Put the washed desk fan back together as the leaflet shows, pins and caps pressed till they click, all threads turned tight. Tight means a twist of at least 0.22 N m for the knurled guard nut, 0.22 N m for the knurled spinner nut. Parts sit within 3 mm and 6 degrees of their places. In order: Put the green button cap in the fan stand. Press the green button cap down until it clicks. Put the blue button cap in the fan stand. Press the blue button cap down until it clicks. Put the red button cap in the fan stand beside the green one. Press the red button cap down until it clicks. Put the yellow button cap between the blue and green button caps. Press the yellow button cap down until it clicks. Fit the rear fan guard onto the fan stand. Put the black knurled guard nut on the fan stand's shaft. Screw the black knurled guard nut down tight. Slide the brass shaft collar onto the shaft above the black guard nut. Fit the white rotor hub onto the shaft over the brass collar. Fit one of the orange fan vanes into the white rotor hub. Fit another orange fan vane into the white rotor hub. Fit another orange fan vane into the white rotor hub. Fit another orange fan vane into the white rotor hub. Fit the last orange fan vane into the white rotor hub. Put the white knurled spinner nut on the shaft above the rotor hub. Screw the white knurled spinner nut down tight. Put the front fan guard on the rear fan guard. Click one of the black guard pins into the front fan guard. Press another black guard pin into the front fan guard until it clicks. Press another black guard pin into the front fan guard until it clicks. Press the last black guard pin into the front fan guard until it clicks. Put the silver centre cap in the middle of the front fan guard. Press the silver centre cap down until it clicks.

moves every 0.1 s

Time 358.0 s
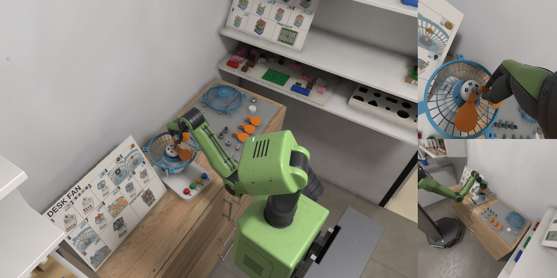C548 R471760487505600504434500575001t515536624i516560625m507545563r490543556e530758434

hold
hold
hold
R501501500499502501500
R503503500499504502500
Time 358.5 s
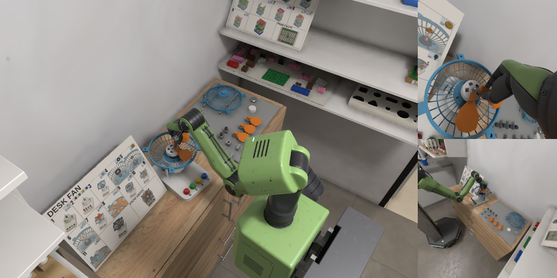C548 R471760487505600504435500576001t515536624i516560625m507545563r490543556e530758433

R503504500499503501500
R501505500
R500504500
R500505500
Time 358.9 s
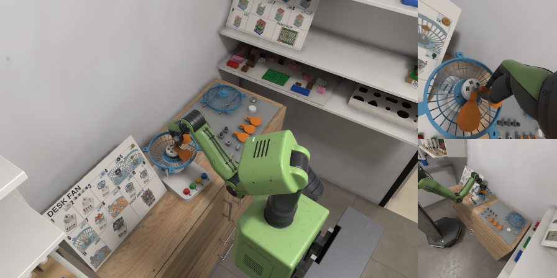C548 R472762487504600503437500577001t515536624i516560625m507545563r490543556e531759433

R500505500
R500505500
R500505500
R500505500
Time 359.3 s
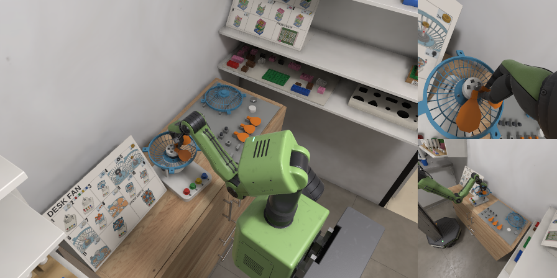C548 R472764487504600503437500577001t515536624i516560625m507545563r490543556e532760432

R500504500
R500502500
hold
hold
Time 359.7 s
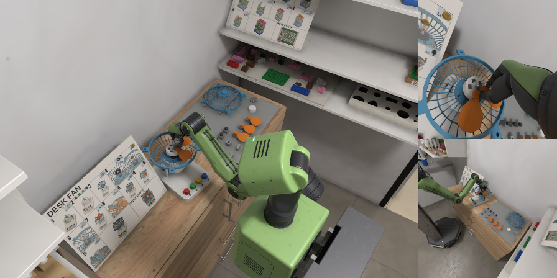C548 R472765487504600503437500577001t515537624i516560625m507545563r490543556e533760432

Rt501508497i501491497
R500502500t501500500i500499500
Rt500499500i500502500
Rt500498500i500503500
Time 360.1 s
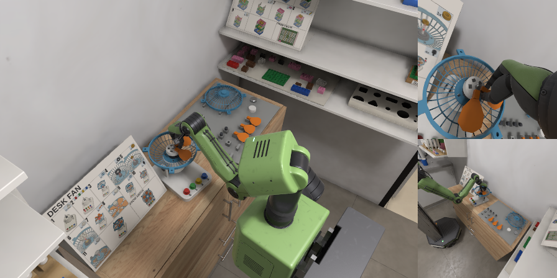C548 R472765487504600503437500578004t515534625i516561625m507545563r490543556e533760432

Rt500497500i500504500
Rt500492500i500508500m500500502r500499502
Ri499509500m500501504r500498506
Ri499509501m500500505r500497507
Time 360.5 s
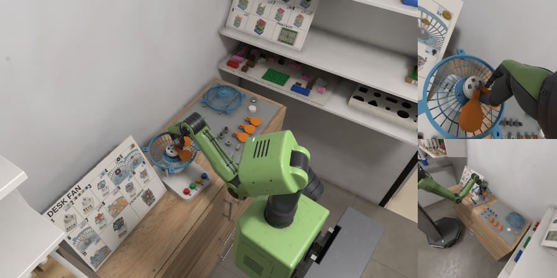C548 R472765487504600503437500578013t515528625i515567625m507545565r490542558e533761432

Ri499503501m499500506r500498506
Ri500498500m499499504r500500504
Rr500500503
R499499499m500500502
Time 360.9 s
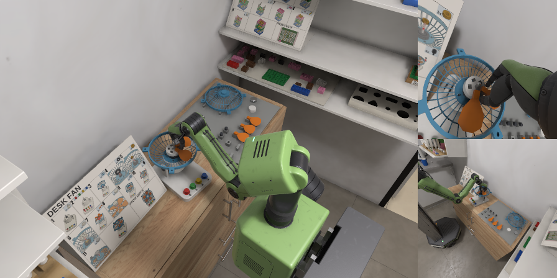C548 R472765487504600503437500577016t515526625i515569626m506544571r490540565e533761432

R499498499498500498500i500498500m500500502
R498496498494501495500m500500502
R499495497490502492500m500500502
R502495496489503491500
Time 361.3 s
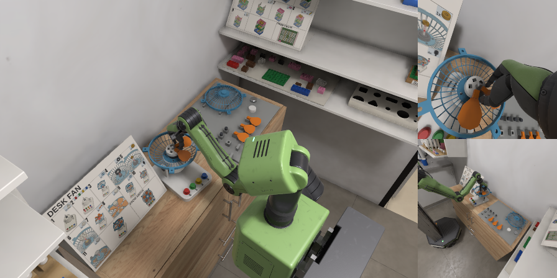C548 R472764486510599495438510578016t515526625i515569626m506544573r490540566e529757434

R504497496491503493500
R506499495m500499501
R506499492i501495499
R506499490
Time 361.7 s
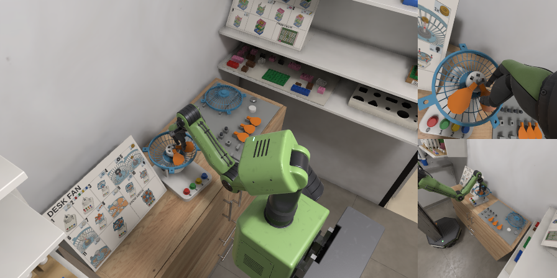C548 R475763484516598487441520578016t515526625i514571626m506543574r490540566e527755436

R504500490500499500500i501494499
R502500489500498500500i501495499
R501500489500497500500
R501500490500497500500i500501500
